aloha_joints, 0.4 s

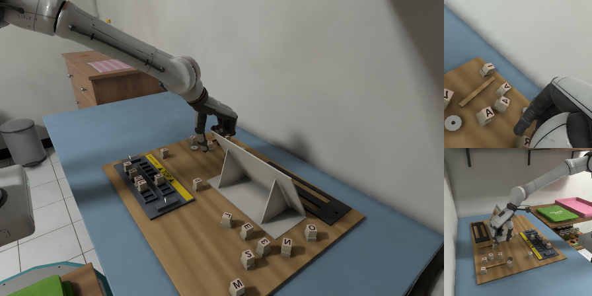R joints 19 28 91 22 37 -60, 731 -144 77, -2 0 -100, 99 16 -2, 25, tips 21 34 176, 21 99 178, 9 62 105, -14 58 94, -30 56 84. Torso joints 424. Base. Camera 295 -806 511, 51 71 -49, 81 -58 0
[0.328, 0.490, 1.591, 0.376, 0.653, -1.046, 0.18, 0.021, 0.034, 0.176, 0.021, 0.099, 0.178, 0.009, 0.062, 0.105, -0.014, 0.058, 0.094, -0.030, 0.056, 0.084, 0.424, 0.000, 0.000, 0.000]

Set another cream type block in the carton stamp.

[0.376, 0.661, 1.353, 0.407, 0.800, -1.255, 0.19, 0.021, 0.034, 0.177, 0.021, 0.099, 0.178, 0.009, 0.061, 0.105, -0.014, 0.058, 0.093, -0.030, 0.056, 0.084, 0.424, 0.000, 0.000, 0.000]
